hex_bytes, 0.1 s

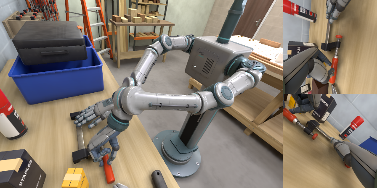R -137 491 385, -19 98 -9, -89 -21 -40, 27, tips 55 104 75, 27 141 91, 5 150 97, -18 142 92, -40 120 81. L -71 441 199, 20 84 -50, 97 -23 2, 0, tips 17 -40 119, 15 -67 123, 7 -33 72, -8 -28 66, -16 -31 57. Camera 470, 6 61 79, 100 -9 0

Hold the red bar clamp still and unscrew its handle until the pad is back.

800800800800800800BF780080080080080080080080080080080080080080080080B8058028AF7A2784FFF800800800800800800800800800800800800800800800
